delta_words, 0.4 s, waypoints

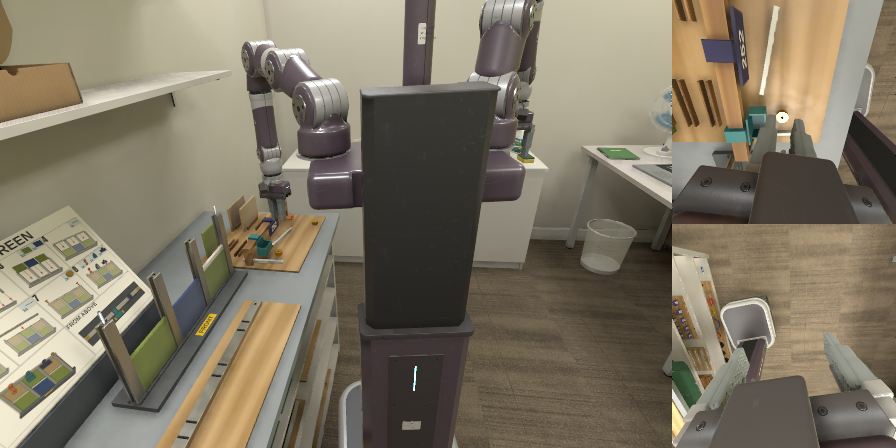R 502 350 1077, 0 100 0, 100 0 0, 94. L -224 547 1115, 2 100 -5, 94 -4 -35, 20. Base. Camera 683, -2 47 88, 100 5 0

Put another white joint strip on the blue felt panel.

R near 1 tipaway 0 L left 14 down 31 away 62 tipnear 2 cw 3 tipleft 3 B500500500
